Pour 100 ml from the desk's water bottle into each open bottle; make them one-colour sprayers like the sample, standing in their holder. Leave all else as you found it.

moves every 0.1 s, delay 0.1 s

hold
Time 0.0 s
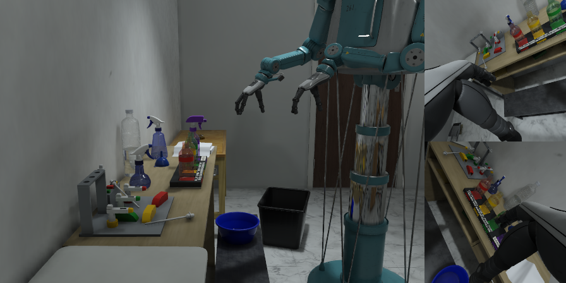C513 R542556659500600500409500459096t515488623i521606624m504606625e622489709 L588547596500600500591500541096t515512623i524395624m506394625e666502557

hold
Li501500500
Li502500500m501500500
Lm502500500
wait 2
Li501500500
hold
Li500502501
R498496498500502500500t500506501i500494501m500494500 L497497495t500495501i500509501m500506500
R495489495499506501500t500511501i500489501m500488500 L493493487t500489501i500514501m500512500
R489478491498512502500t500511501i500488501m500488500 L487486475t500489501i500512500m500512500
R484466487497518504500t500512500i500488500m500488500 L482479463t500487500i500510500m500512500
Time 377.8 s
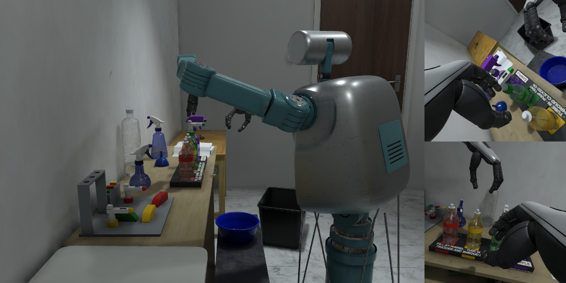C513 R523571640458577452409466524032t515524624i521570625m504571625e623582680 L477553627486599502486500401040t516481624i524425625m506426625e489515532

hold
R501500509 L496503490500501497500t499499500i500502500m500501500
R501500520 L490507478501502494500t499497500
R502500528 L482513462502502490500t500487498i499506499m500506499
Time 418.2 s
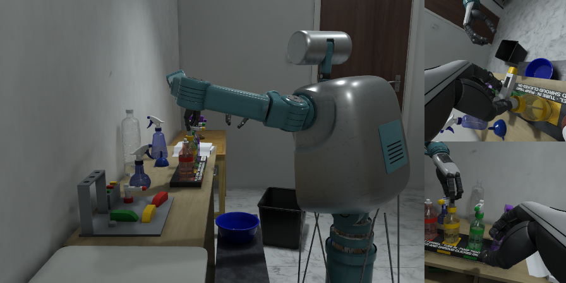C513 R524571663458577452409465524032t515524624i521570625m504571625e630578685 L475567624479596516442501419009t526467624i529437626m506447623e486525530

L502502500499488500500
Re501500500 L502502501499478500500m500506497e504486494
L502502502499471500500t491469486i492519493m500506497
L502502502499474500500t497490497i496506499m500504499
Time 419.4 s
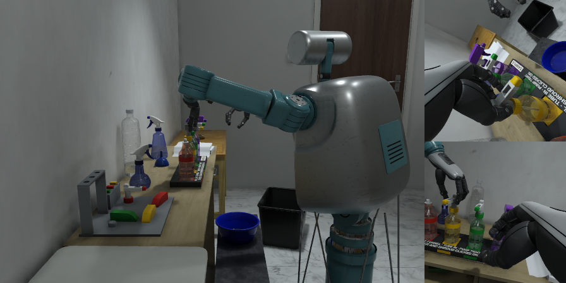C513 R524571663458577452409465524032t515524624i521570625m504571625e630578685 L476567624474597503487500401034t520478624i527428626m506430625e488517527

Lt496503500i497497499m500495500
Lt498499500
Li498500500
Lt499499500
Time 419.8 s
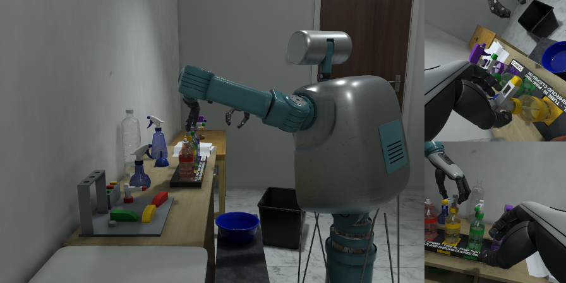C513 R524571663458577452409465524032t515524624i521570625m504571625e630578685 L476567624474597503487500401041t516481624i524425625m506425625e488517527

hold
hold
hold
hold
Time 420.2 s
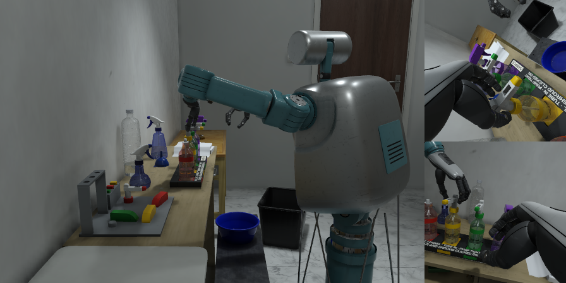C513 R524571663458577452409465524032t515524624i521570625m504571625e630578685 L476567624474597503487500401040t515481624i524426625m506425625e488517527

hold
hold
hold
hold
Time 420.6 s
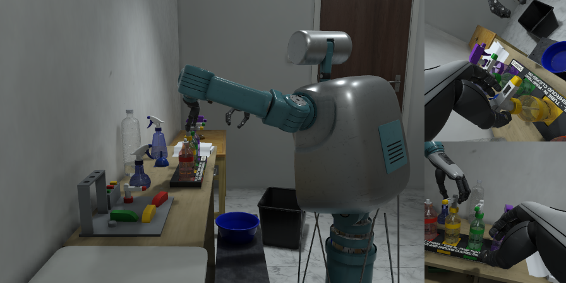C513 R524571663458577452409465524032t515524624i521570625m504571625e630578685 L476567624474597503487500401040t515481624i524426625m506425625e488517527

hold
hold
hold
hold
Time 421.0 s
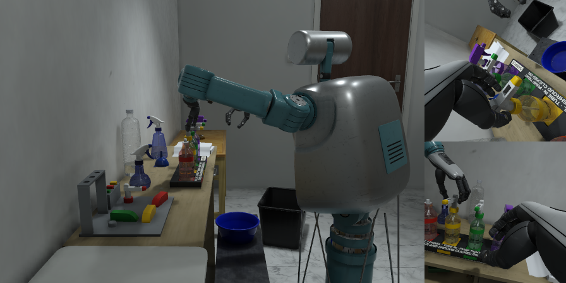C513 R524571663458577452409465524032t515524624i521570625m504571625e630578685 L476567624474597503487500401040t515481624i524426625m506425625e488517527

hold
hold
hold
hold
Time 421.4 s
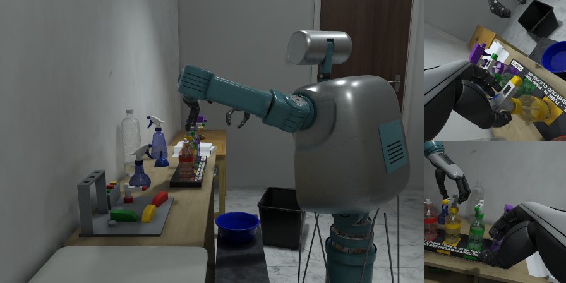C513 R524571663458577452409465524032t515524624i521570625m504571625e630578685 L476567624474597503487500401040t515481624i524426625m506425625e488517527

hold
hold
hold
hold
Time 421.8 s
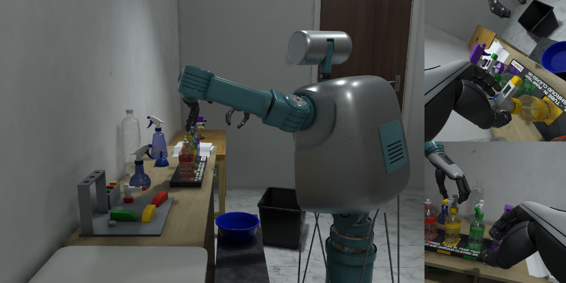C513 R524571663458577452409465524032t515524624i521570625m504571625e630578685 L476567624474597503487500401040t515481624i524426625m506425625e488517527

hold
hold
hold
hold
